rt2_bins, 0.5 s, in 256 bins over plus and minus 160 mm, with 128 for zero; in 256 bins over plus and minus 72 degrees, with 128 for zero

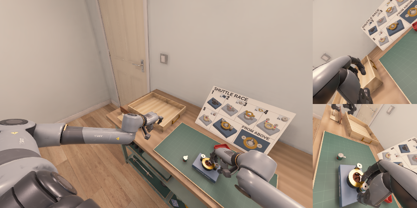R 525 -58 875, -1 0 -100, 80 59 -1, 31, tips 17 23 124, 26 71 125, 6 70 125, -13 40 67. L 558 304 926, 34 6 -94, -92 21 -32, 20, tips 17 -21 108, 26 -72 109, 6 -44 75, -13 -40 66. Camera 126 44 1439, 71 41 -57, 50 -87 0

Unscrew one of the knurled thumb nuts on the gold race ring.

0 129 129 128 128 128 63 172 128 128 128 128 128 128 128 128 128 128 128 128 128 128 128 128 128 128 200 128 128 128 128 128 128 128 128 128 128 128 128
